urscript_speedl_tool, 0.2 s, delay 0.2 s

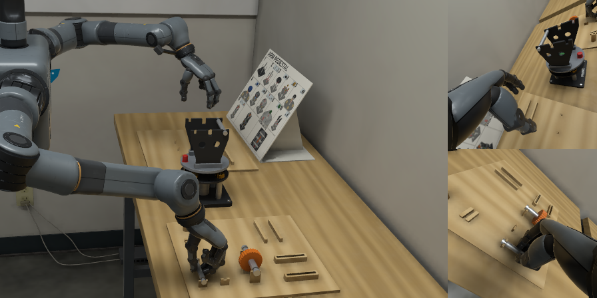R -1 831 1280, -20 98 -5, 95 21 23, 7, tips 16 35 123, 24 58 125, 6 58 124, -13 40 61. L -38 649 1909, -1 100 0, -90 -1 44, 75, tips 17 -1 123, 28 -92 125, 6 -92 124, -13 -40 67. Base. Camera 1723, 2 39 92, 100 -6 0

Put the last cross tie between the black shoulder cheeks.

speedl(in_tool([0.033, 0.002, -0.098, 0.00, 0.00, 0.00]), a=5) # right
rq_move(255) # right
set_thumb([0.000, 0.000, 0.000]) # right
set_index([0.000, 0.000, 0.000]) # right
set_middle([0.000, 0.000, 0.000]) # right
set_ring([0.000, 0.005, -0.016]) # right
speedl(in_tool([0.000, 0.000, 0.000, 0.00, 0.00, 0.00]), a=5) # left
rq_move(54) # left
set_thumb([0.000, 0.000, 0.000]) # left
set_index([0.000, 0.000, 0.000]) # left
set_middle([0.000, 0.000, 0.000]) # left
set_ring([0.000, 0.000, 0.000]) # left
set_base([0.000, 0.000, 0.00])
